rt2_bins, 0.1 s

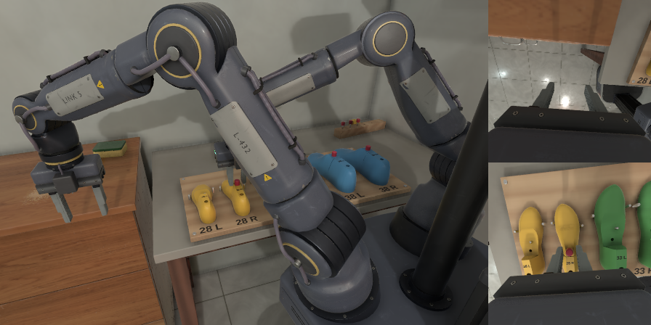R 397 199 85, 20 -4 -98, -17 -98 0, 25. L 376 560 130, 0 0 -100, -18 -98 0, 60. Base. Camera -195 458 499, 79 -38 -49, -45 -89 -3

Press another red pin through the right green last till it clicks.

0 128 128 135 128 128 128 197 128 128 128 128 128 128 116 128 128 128
